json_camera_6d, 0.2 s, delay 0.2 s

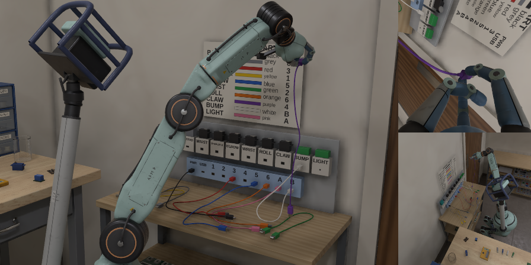R 314 -219 1492, 45 34 83, 29 -93 23, 20, tips 0 28 100, 13 2 141, -13 2 142. Base. Camera 652, 1 -98 -22
{"arm": {"position": [0.314, -0.219, 1.492], "rotation": [-0.847, -0.137, 0.514, 0.288, -0.930, 0.227], "gripper": 0.020, "thumb": [0.000, 0.028, 0.100], "index": [0.013, 0.002, 0.141], "middle": [-0.013, 0.002, 0.142]}, "base": [0.000, 0.000, 0.000]}

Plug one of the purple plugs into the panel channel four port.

{"arm": {"position": [0.267, -0.225, 1.523], "rotation": [-0.847, -0.136, 0.514, 0.312, -0.910, 0.274], "gripper": 0.006, "thumb": [0.000, 0.028, 0.100], "index": [-0.004, 0.000, 0.132], "middle": [0.004, 0.001, 0.132]}, "base": [0.000, 0.000, 0.000]}
